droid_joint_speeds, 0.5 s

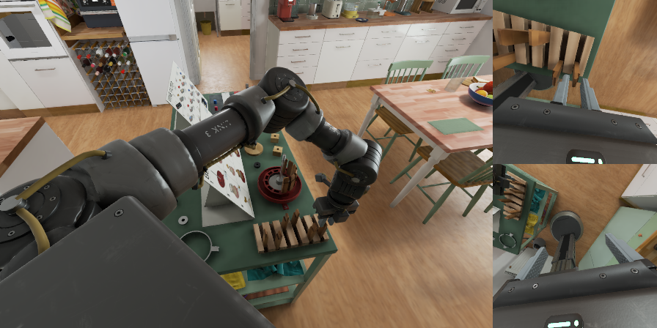R joints 135 38 -84 140 -81 49 -162, 322 -216 494, 0 0 -100, 0 -100 0, 110. L joints 91 1 -122 79 -59 6 39, 536 57 111, 0 0 -100, 75 -66 0, 22. Torso joints 920. Base. Head 38 46. Camera 113 50 736, 54 43 -72, 62 -78 0

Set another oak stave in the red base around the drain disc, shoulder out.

[0.00, 0.00, 0.00, 0.00, 0.00, 0.00, 0.00, 0.00, 0.02, 0.00, 0.01, 0.01, -0.01, 0.01, 0.01, 1.00, 0.000, 0.000, 0.000, 0.000, 0.00, 0.00]
